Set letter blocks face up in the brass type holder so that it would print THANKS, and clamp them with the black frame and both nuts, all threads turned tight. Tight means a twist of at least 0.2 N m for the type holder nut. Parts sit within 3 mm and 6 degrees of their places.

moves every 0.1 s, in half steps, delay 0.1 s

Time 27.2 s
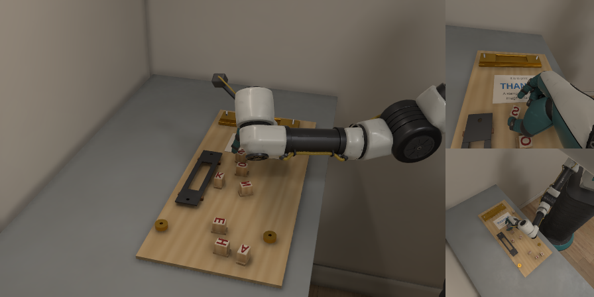C532 R513650495467590529566499575024t515519624i516574625m506543574r490540566l478539560e591619458

R502496498
hold
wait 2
R500500498
R498506496
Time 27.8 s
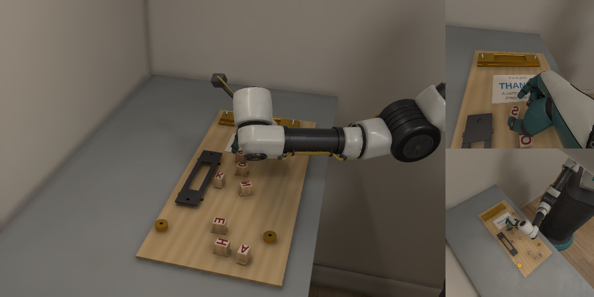C532 R513651495467590529566500575024t515519624i516574625m506543574r490540566l478539560e591619458

R498516496
R500520498
R502520498
R504516498
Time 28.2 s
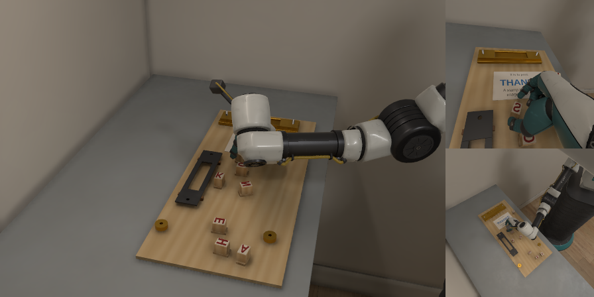C532 R512655495467590529566500575024t515519624i516574625m506543574r490540566l478539560e591619457

R504508498
hold
hold
R502496498500498500500t500506500i500496500
Rt500512500i500490500
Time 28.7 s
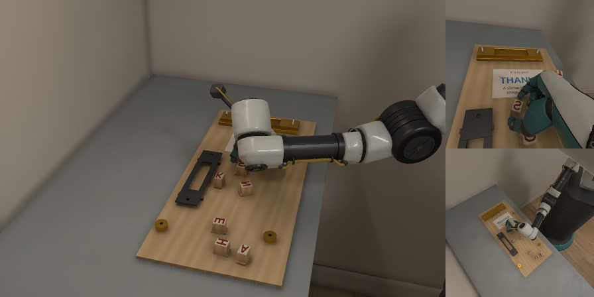C532 R512656495467590529566500575023t515520624i516573625m506543574r490540566l478539560e591619457

Ri500490500
Rt500501500i500499500
Rt500505499i500496499m500500499r500500499l501500499
R502494500t501509497i501491497m500500497r500500497l501500497
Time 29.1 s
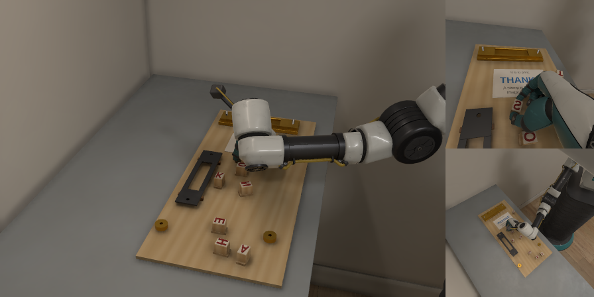C532 R512656495467590529565500576012t515528624i516567625m506544574r490540566l479539560e591619457

R502486508500498500500t501513497i501488497
R504476520500494502500t501511497m500500497r500500497l501500497
R506470546500488500500m500500497r500500497l500500498
R509470572500480500500m500500497l500500498
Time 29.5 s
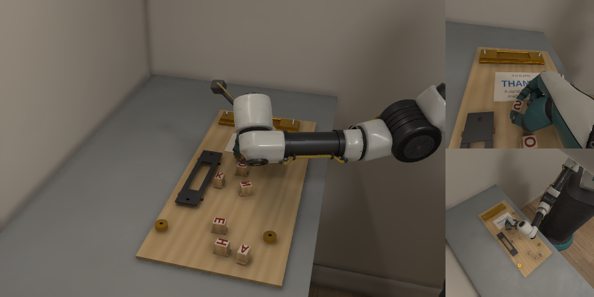C532 R513653499466590527562500578009t515531624i515565625m507544570r490540562l479539556e593620461

R509470596500474500500m500500497r500500497l500500498
R513474606500470500500
R511476612500468502500m500500497r500501497l500501498
R511480610500468500500
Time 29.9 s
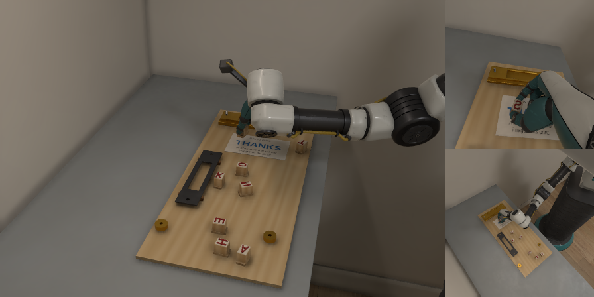C532 R514649520461590520546500589009t515531624i515565625m507544567r491540559l479540554e601620481

R511482606500470500500m500500497l500501498
R509484594500474500500m500501498r499501499
R507488574500478502500
R506490548500486502500
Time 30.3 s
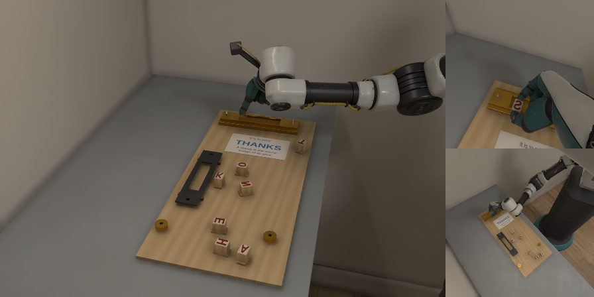C532 R516647539458590512528500596009t515531624i515565625m507545564r490541557l478541552e609614500

R506494524t500510497i502489497m500501499r500501499l500501499
R504494506502498500500
hold
hold
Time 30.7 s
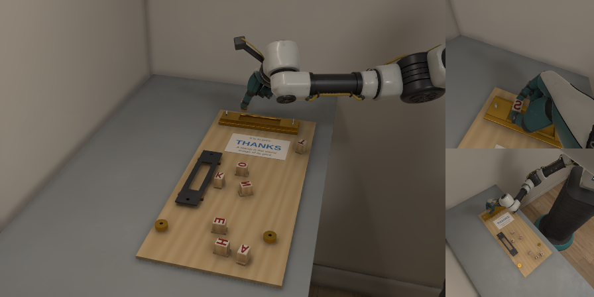C532 R516646542457590511525500597009t515531624i515565625m507545563r490542556l478542551e611612503

hold
R500512500500504500500
R498526498500508500500
R498532498
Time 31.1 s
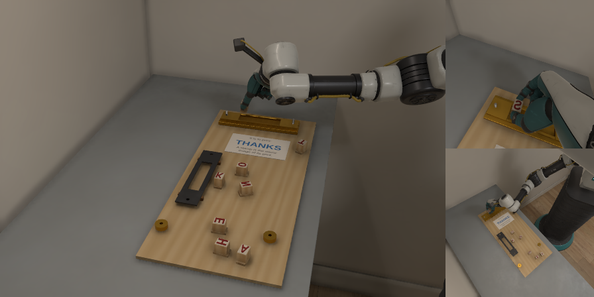C532 R516649542458590512528500596009t515531624i516565625m507545563r490542556l478542551e610613501

R498526498
R498516500
R498508500
R500502500
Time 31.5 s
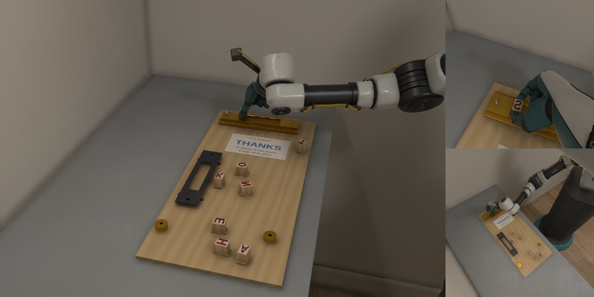C532 R515653542458590513528500596009t514531624i516565625m507545563r490542556l478542551e609614498

R502502498
R502500498
hold
hold
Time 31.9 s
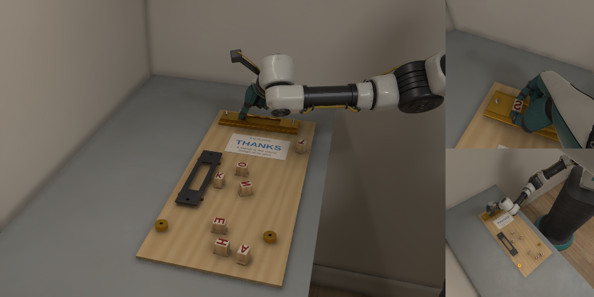C532 R515654542458590513528500596010t514530624i516565625m507545563r490542556l478542551e609615498

Rt501505499i501495499
Rt499500500i500499500
Rt500498500i500502500
Rt500496500i500504500
Rt500491500i500508500m500499503r500499502l500499501
Rt501491500m500499506r500497503l501497503
R502494498r500499506l500499504
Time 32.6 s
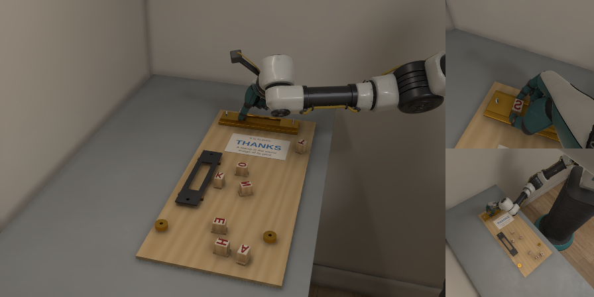C532 R515654542458590513528500596019t514524624i516571625m507545564r490541557l478541552e609615498

Rm499500506r500499504l500499503
Rm499500505r500500503l500501504
Rm500499505r500500502
R502492498m500500502r500500502
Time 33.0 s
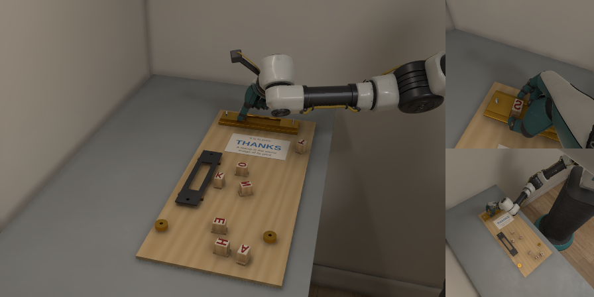C532 R515654542458590513528500596025t515519624i515574625m506544572r490540562l478540556e609615498

R502482498m500500502r500500502l500500501
R500468494500492500500m500500501r500500502
R498452484500480498500r500500502l500499501
R494446468498458496500
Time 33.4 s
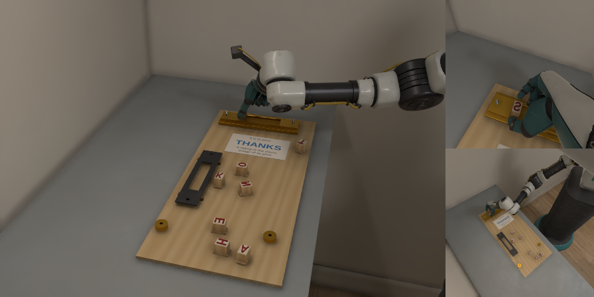C532 R515649541458590510523500597025t515519624i516574625m506544574r490540565l478540558e610613501

R490450454498436492500
R486462442500422490500l501500501
R484470436502416490500
R482478434502416490500
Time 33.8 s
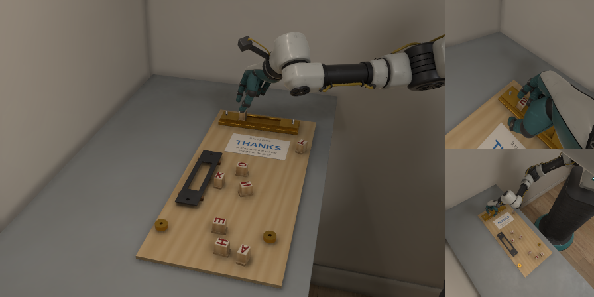C532 R512642530463593491474500597025t515519624i516574625m506544574r490540566l479540559e618605513

R482482434504414490500
R480486434504414492500
R482490434506414494500
R480492432506414494500
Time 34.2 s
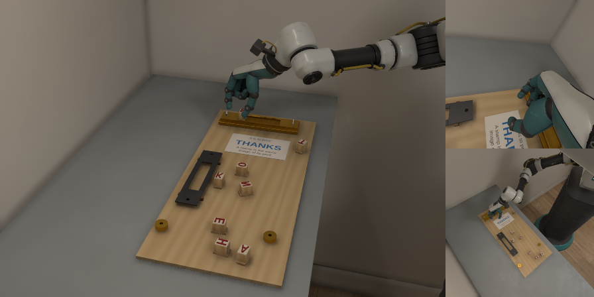C532 R509640516480595477425500566025t515519624i516574625m506544574r490540566l479540559e620598519

R480492432508416496500
R480494432508416498500
R482496432508416498500
R483498428508414500500
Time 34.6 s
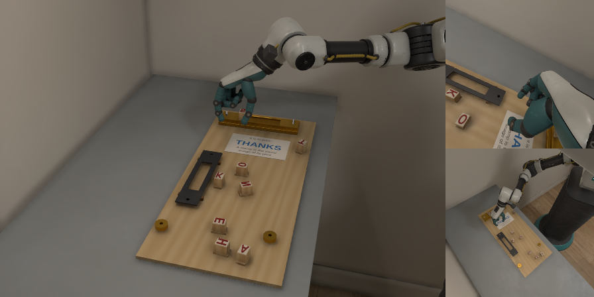C532 R506639503497597475401500514025t515519624i516574625m506544574r490540566l479540559e613600515

R483500428510416502500
R483500428510414504500
R485502428510414504500
R487504428510414506500
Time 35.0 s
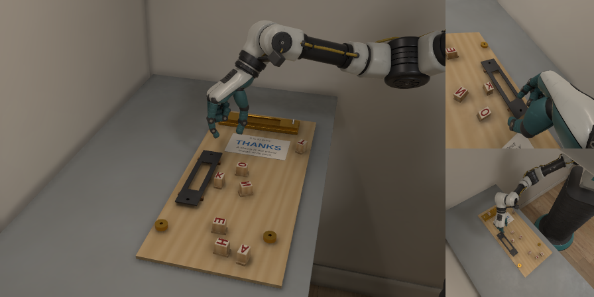C532 R503640491507598482407500464025t515519624i516574625m506544574r490540566l479540559e603604506

R487508428510416506500
R486510432508418508500
R488512436506422508500
R494514446504434508500
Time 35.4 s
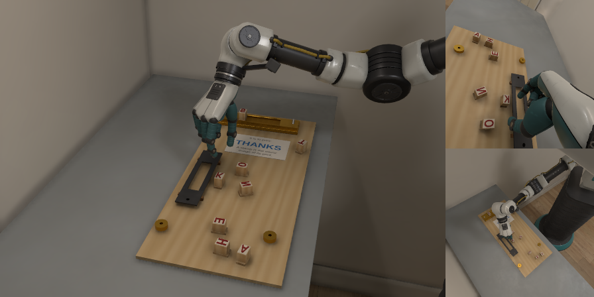C532 R500643476510599494447500415025t515519624i516574625m506544574r490540566l479540559e583601485

R498516460504454506500
R500512478502474504500
hold
hold
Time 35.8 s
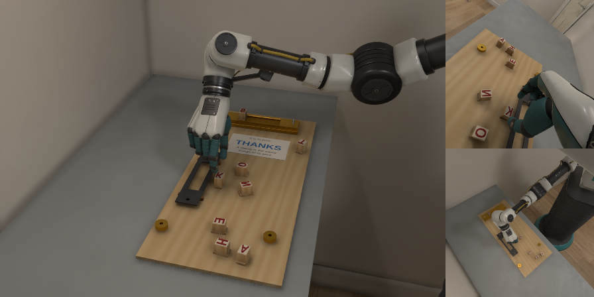C532 R499646471508600497468500405025t515519624i516574625m506544574r490540566l479540559e577597478

R504498500
hold
hold
R502504500502496500500
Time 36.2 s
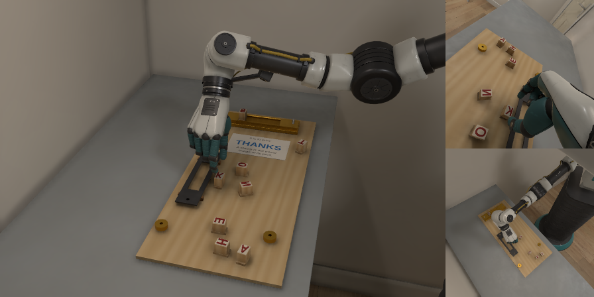C532 R499646471508600497468500405025t515519624i516574625m506544574r490540566l479540559e577597477

R502512500502492500500
R504526500500494500500
R504536500
R504538500
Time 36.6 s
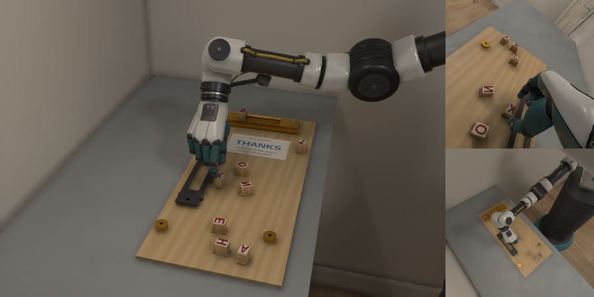C532 R499652471509600497471500404025t515519624i516574625m506544574r490540566l479540559e574595475

R504528498
R504514498
hold
R504496498
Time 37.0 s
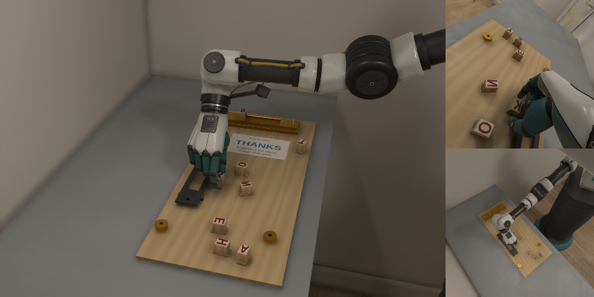C532 R498657471508600497471500404025t515519624i516574625m506544574r490540566l479540559e572593473

hold
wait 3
R508494496
hold
hold
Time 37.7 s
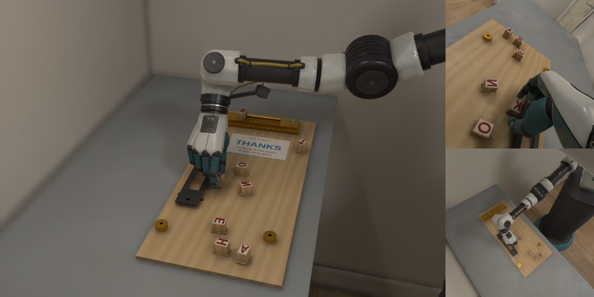C532 R499657471508600498471500404025t515519624i516574625m506544574r490540566l479540559e573594474

hold
hold
Rt500511500i500490500
Ri500489500
Rt500510500i500490500
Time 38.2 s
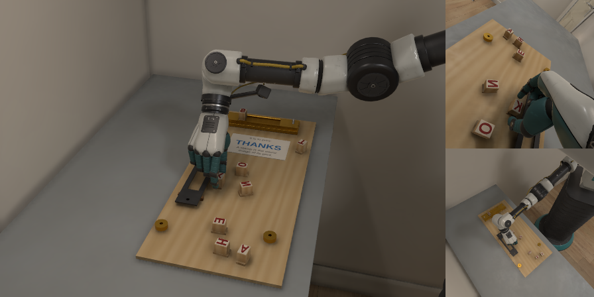C532 R499657471508600497471500404017t515524624i515569625m506544574r490540566l479540559e573594474

Rt500501500i500498500
Rt501505499i501494498m500500497r500501498l500500498
Rt501510497i502489496r500500497
Ri501490497m500500497r500500497l501500497
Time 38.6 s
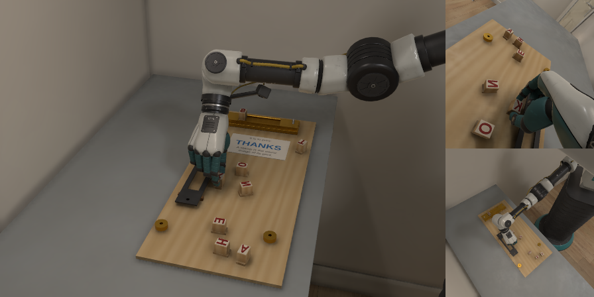C532 R499656471508600497471500404010t515528624i516564625m506544573r490540565l479540558e573594474

Rt501512497i501490497m500500497r500500497
Rm500500497r500500497l501500498
Rm500500497r500500497l500500498
R504490504500504500500m500500497r500500497l500500498
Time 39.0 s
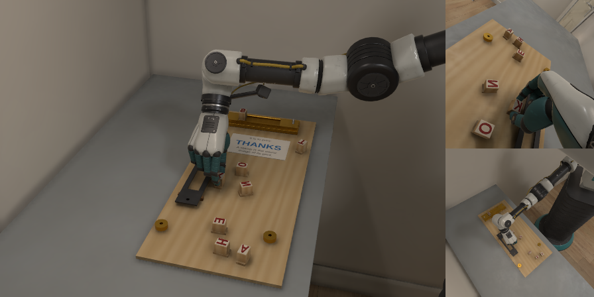C532 R499657471508600497471500404009t515529624i516563625m506544569r490540561l479540555e573594474

R506480508500512500500
R512474520500526500500m500500497r500501497l500501498
R516472532500540500500
R520472544500556500500m500500497l500501498
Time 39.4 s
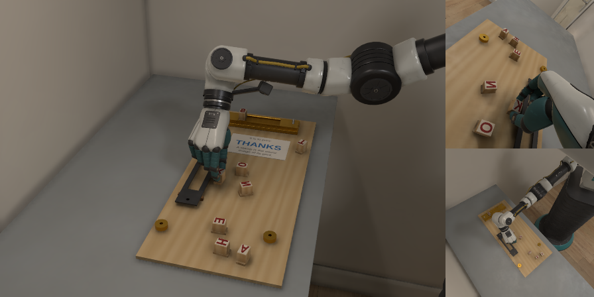C532 R500653474508600497459500409009t515529624i516563625m507544566r491540558l479540553e581602481

R520476552500568500500
R522480558500576500500m500501498r499501499l500501499
R522480560500580500500
R524482558500578500500
